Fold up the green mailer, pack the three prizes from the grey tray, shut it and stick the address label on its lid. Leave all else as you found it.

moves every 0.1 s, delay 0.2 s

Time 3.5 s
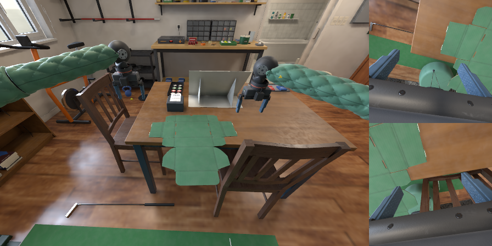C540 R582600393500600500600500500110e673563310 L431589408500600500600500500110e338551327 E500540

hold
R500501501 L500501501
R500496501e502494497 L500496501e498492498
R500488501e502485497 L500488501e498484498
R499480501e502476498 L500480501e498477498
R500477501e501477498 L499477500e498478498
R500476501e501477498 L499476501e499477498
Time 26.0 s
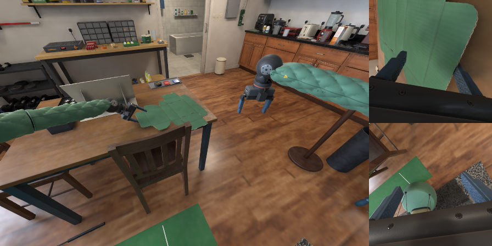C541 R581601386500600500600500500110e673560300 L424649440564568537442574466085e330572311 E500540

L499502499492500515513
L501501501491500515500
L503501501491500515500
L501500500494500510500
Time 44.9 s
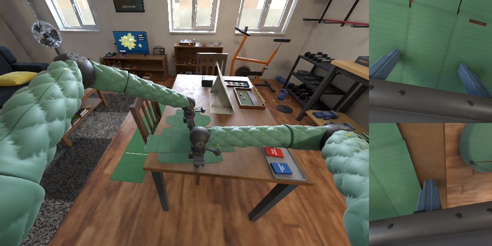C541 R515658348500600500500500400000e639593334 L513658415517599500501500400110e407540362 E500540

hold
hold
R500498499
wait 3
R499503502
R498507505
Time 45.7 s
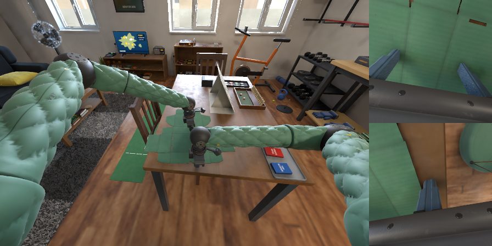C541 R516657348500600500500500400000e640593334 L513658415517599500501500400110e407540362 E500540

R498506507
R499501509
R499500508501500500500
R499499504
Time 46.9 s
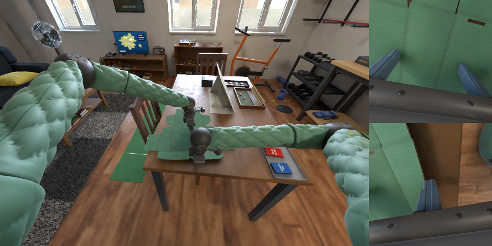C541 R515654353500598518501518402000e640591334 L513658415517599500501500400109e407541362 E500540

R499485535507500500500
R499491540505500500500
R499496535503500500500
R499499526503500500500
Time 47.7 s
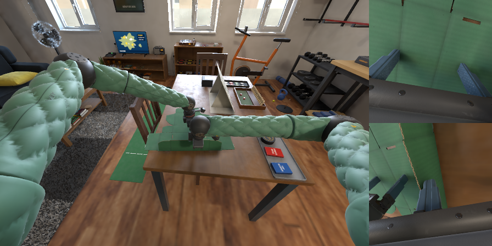C541 R515646376500593536501536407000e639585337 L513658415517599500501500400110e407540362 E500540

R500490472488500500500
R501492472488500500500
R510486479486500500500
R520479486485500500540e514486492
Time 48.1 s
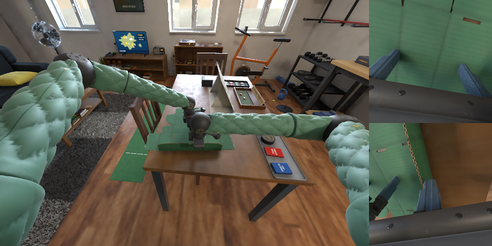C541 R515644369499597524501524403000e639584337 L513658415517599500501500400110e407540362 E500540

R523485491486500500540
R519498492489500499540
R510512495494500499536
R502521500498500500505
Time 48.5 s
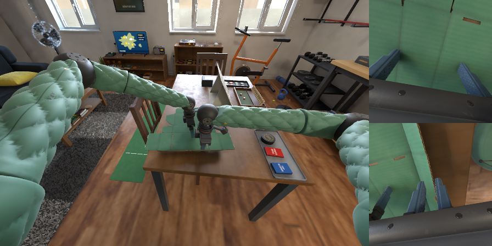C541 R522638364499600506501506400019e645580333 L513658415517599500501500400110e407540362 E500540

R499525508
R499524514500500500465
R500523518
R499520519
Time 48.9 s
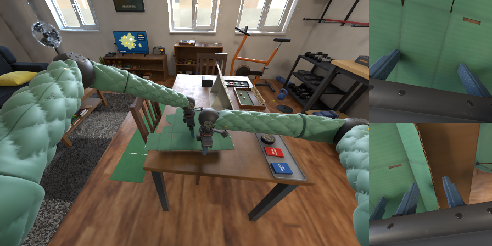C541 R525647365499600500501500400034e646584332 L513658415517599500501500400110e407540362 E500540

R499513513500501500479
R499505505
R500505496499500499500
hold
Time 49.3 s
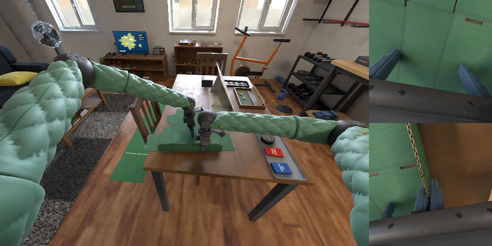C541 R525653373499600501501501400003e644587333 L513658415517599500500500400110e407540362 E500540

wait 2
L499496499
L496488498500500500460
R499505495 L481482492500500499460e484491495
R498505493 L464480484500500499460
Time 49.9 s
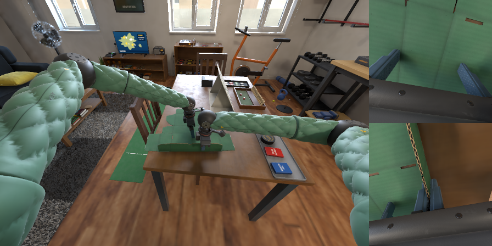C541 R525653373499600502501502400003e644587333 L513658415517599500500500400110e407540362 E500540

R497505491 L455483478500500500460
R496505491 L453486474500500500460e459492484
R497505492 L455491470500500498460e456493481
R497505492 L459495467500500497464e453502479
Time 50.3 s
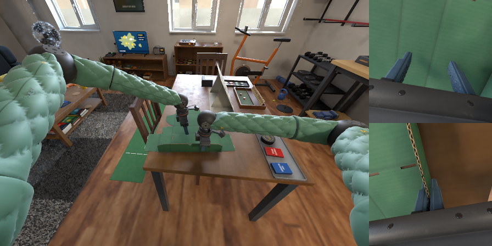C541 R524653371500600502500502400003e644587332 L501651409518598500500500400057e393533357 E500540

R497505492 L460498465500500497500e447518476
R497505492 L460499464499500497500e447519473
R497505492 L460499463499500497500
R497505492 L462499461500500497500
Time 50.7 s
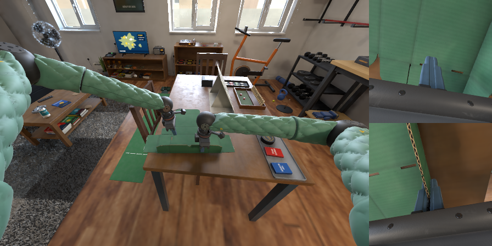C541 R524653370500600502500502400003e643587333 L483649396521598501500501400000e372532347 E500540

R497505492 L470501458500500497500e457522470
R498505493 L477503454e464525473
L490503453e479514483
L504501453e493505494
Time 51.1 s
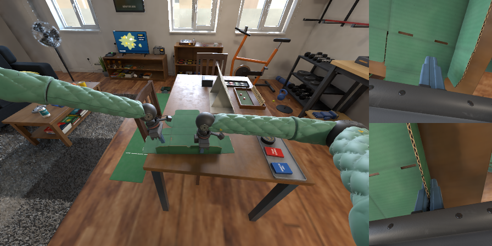C541 R523653368500600502500502400003e643587333 L469649382525597501501501400000e351537333 E500540

R500505496 L522499458e511502510
L537499466e524503523
L544499486e537503532
L541496502e536501530
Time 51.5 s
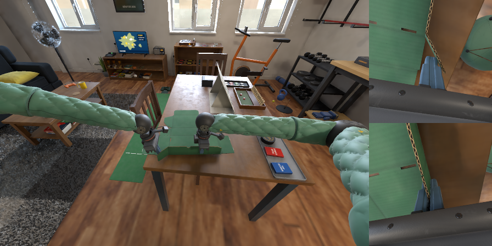C541 R523653368500600501501501400003e644588334 L469650360526597501501501400000e346540329 E500540

L519478502e514491510
L493460498e490481488
L479463514e482483482
R498505497500501500540 L478477536500501500500e489493489
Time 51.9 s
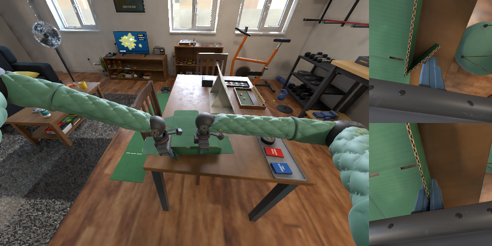C541 R522653367500600500501500400003e643587333 L482647357526597500501500400000e356538338 E500540

R500505497499501501540 L486492551500501502500e504500503
R500501498499499501540 L497501554500500503500e517504515
R501481499499492500540 L502505556500500504500e524506521
R501458499500484500540 L503504555500500504500e528507523
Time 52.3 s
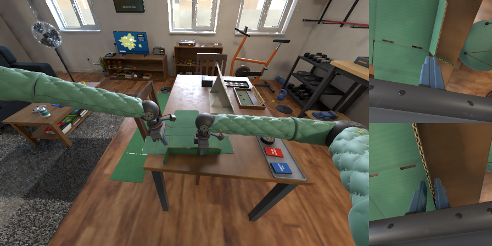C541 R523653368500600502500502400016e644588334 L475636368525597500500500400000e352533334 E500540

R500450499500481500540 L503503553501500504500e530507523
R499453503500480500540 L504504554501500504500e533508524
R498467516500480500526 L504505554501499504500e534512524
R497481530500481500500 L504505556501499504500e536513524
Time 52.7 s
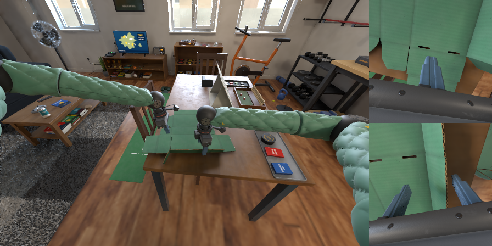C541 R523641367500600501519501402084e644581334 L476639393519598499500499400000e362534340 E500540

R495493540499481499500 L506506556501500504500e539515524
R494498544500480500500 L508507555501500504500e542516524
R495500543500481500500 L510506553501500504500e544518523
R495500543501481500500 L511505552501500504500e548519523
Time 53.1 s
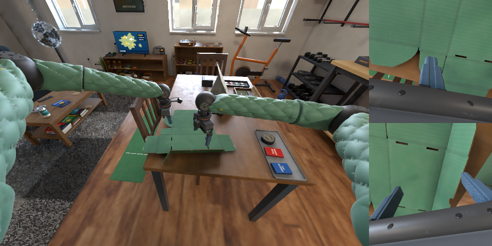C541 R521632379500600500547500412110e641574338 L478641418514599499500499400000e375537350 E500540

R496503541502480499500 L511506552501500505500e552522522
R497506539504481499500 L511506553501500505500e556526521
R498508536505482499500 L512507553501500504500e560528519
R499511534506482499500 L511507552501500504500e564532517
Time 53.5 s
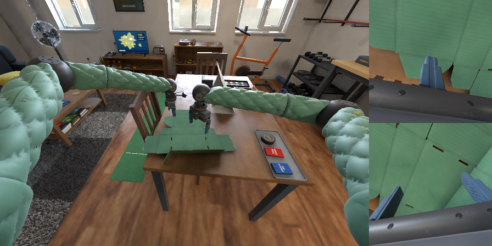C541 R519633397500600500570500429110e633573343 L482645440508600499500499400000e393542358 E500540

R500512533507482499500e490505505 L511509552502500504500e570538515
R500512531507482498500e486503508 L512511549502499504500e577544510
R499510523505486498500 L509513536e570542507
R498506515504491499500 L506511522501500501500
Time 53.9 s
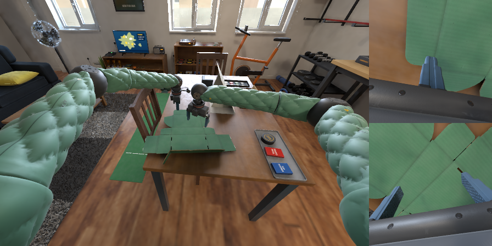C541 R519637410500600507585503448110e629573346 L487648460503600499500499400000e416552364 E500540

R498505511503493500500 L503509516
R498504509503493499500 L503509514
R499505510503493499500 L504510513
R499511515504490499500 L503507507
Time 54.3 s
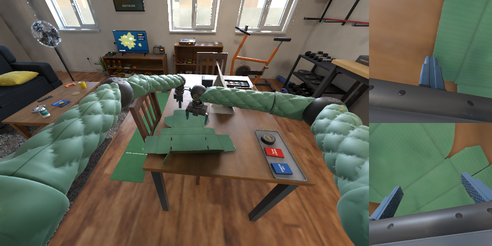C541 R518642420500599513594504466110e626573347 L491654476500600499500499400000e435563365 E500540

R498519521505485498500
R494525521505482496500
R492528518506481496500
R495520511504487497500
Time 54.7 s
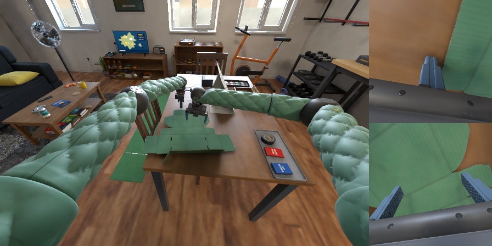C541 R518648427500598519598504481110e623574348 L492657481500600499500499400000e447570364 E500540

R499508504502495499500
hold
L498497494
hold
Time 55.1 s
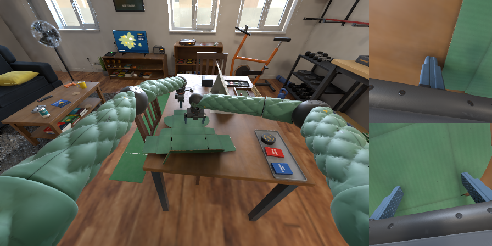C541 R517657433500597524600500500110e620577349 L492658480500600500500500400000e448570364 E500540

hold
hold
hold
R499498498
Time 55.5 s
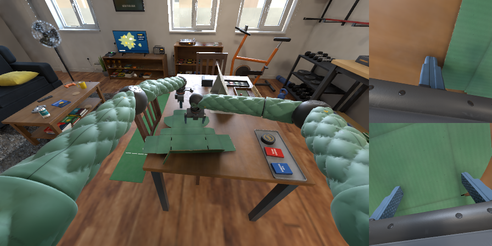C541 R517657433499597524600500500110e620577350 L492657481500600500500500400000e447570364 E500540

hold
hold
R499501500500497499500 L496500493500499500500
R499503500500495499500 L494502491500497500500
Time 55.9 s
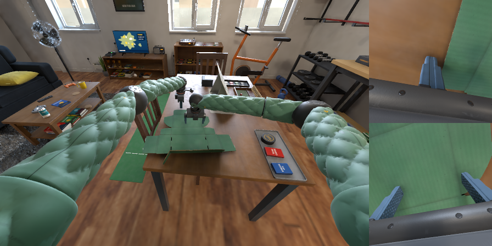C541 R516656432499597524600501500110e620577349 L492657480500600500500500400000e447570364 E500540

R499506499 L493503490501496500500
R499507499 L493502490501497500500
R499505499500499500500 L495500489
L498500489
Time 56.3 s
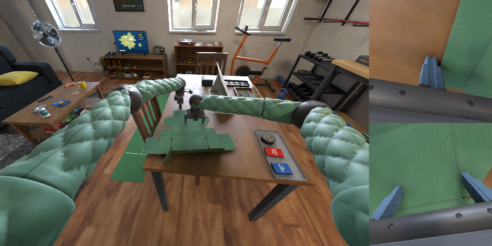C541 R516658433499597524600500504110e619578349 L491659479500600500504500400000e442569365 E500540

L500500492
L500499494
L501497494499500500500
L501493494497500500500
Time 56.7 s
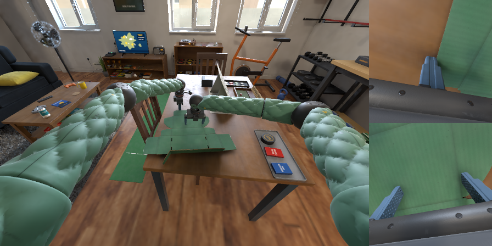C541 R516658433499597524600500505110e620578350 L490660476500600501505501400000e436567365 E500540

L501487492495500500500
L501484490493500499500
L501481488493500499500e523506500
L502480484493500499500e518502501
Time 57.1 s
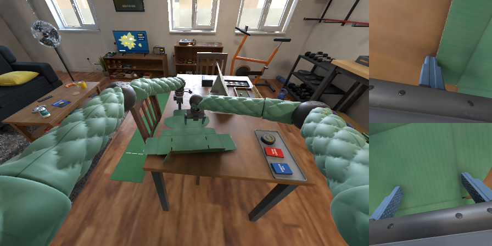C541 R517658433499597523600500505110e620578350 L490657475499600498505498400000e436566365 E500540

R499505500501501500500 L503479479494500499500e505497501
L503482473495501499500e493495501
R499505500 L503488465496501500500e482492499
L503496459495501500500e480495498
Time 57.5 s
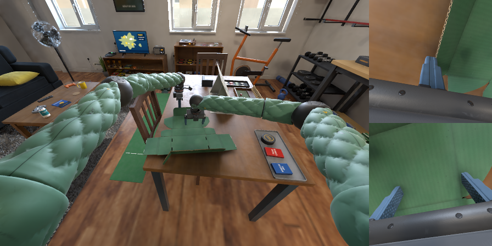C541 R516659433499597524600500506110e620578350 L490650471500600491506491401000e434561366 E500540

L502502460490500499500
L502507465484500499500
L502516469481500499500
L501522474480500499500
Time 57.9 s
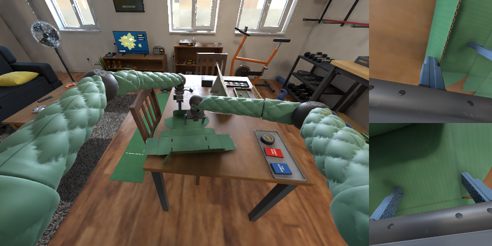C541 R516659433498597524600500506110e620579350 L491647455501598480505480402000e422555365 E500540

L500522482482496501500
L500517490485491503500
L499510495491487506500
L499505496497485508500e524512499
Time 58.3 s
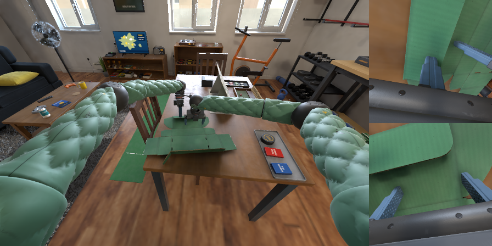C541 R516659433499597524600500506110e620579350 L492655447502589455509455411000e428566365 E500540

L498490498503485509500
L497475503508485509500
L496464520511485508500
L495464533513486506500
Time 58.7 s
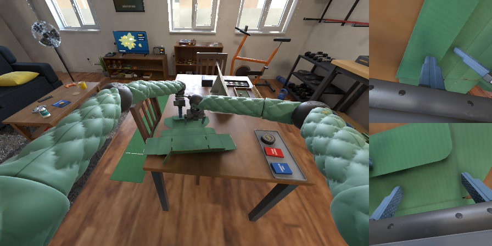C541 R516658433499597524600500506110e619578350 L492654446502588453533455417000e432567365 E500540

Re493508502 L487468525513487505500e502483501
L475473510512487505500e478477498
L470481500510486504500e468479495
L472490495509485503500
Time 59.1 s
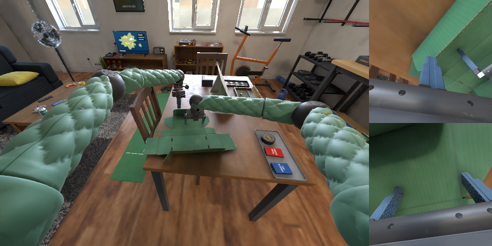C541 R516658433499597524600500506110e619578350 L487640457501596471553475419000e427555366 E500540

L474496493507484503500
L476499492506484502500
L478503490505484502500
L477503490505483502500e480496494
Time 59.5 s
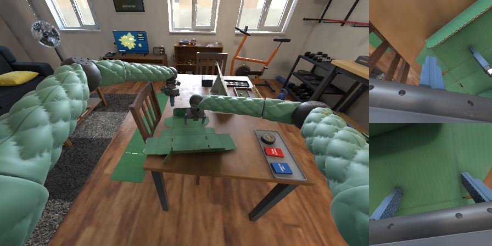C541 R517658433499597524600500506110e620578350 L478636456501598482569486429000e410544363 E500540

L476504490505483502500e481494493
L475504490506483502500
L478505490505483502500
L480507491505483502500
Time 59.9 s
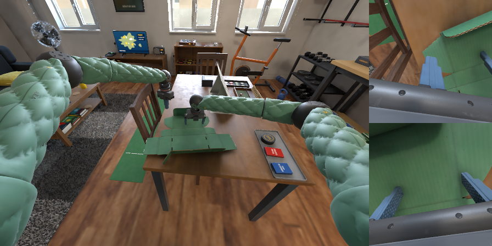C541 R517658433499597524600500506110e620578350 L468638452502600490585493447000e398539359 E500540

L482510491505483502500
L485513490504483502500e490510497
L489520489502483501500e491522499
L494527488500483500500
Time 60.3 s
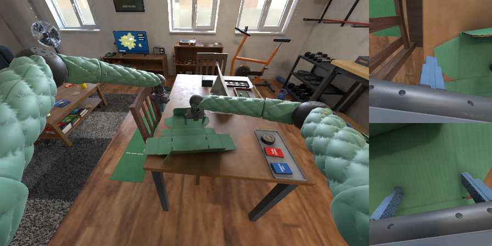C541 R517658433499597524600500506110e620579350 L459643448500600499596500473000e389535356 E500540

L498531488500482500500
L500529490500483500500
L500518494500490500500
hold
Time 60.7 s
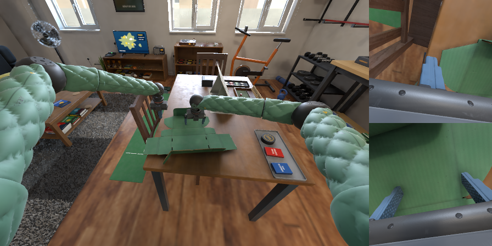C541 R517658433499597524600500506110e620579350 L457655443499600500600501499000e385541355 E500540

L500499499
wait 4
L501498499
hold
hold
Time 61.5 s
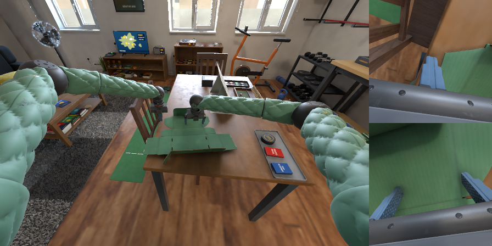C541 R517658433499597524600500506110e620579350 L456658442499600500600501505000e385544355 E500540

hold
L503502496500498499500e508507504
L506505494
L509504496
